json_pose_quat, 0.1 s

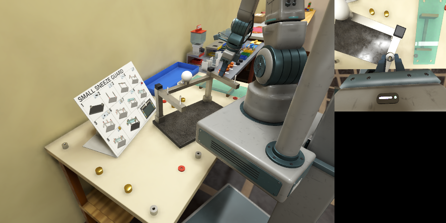R 381 -177 221, 24 7 -97, 36 -93 2, 23. Base. Camera -186 611 630, 65 -51 -56, -63 -78 -2
{"arm": {"position": [0.381, -0.177, 0.221], "rotation": [0.013, -0.975, -0.183, -0.124], "gripper": 0.023}, "base": [0.000, 0.000, 0.000]}

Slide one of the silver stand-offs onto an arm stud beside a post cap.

{"arm": {"position": [0.381, -0.177, 0.219], "rotation": [0.015, -0.976, -0.182, -0.120], "gripper": 0.039}}
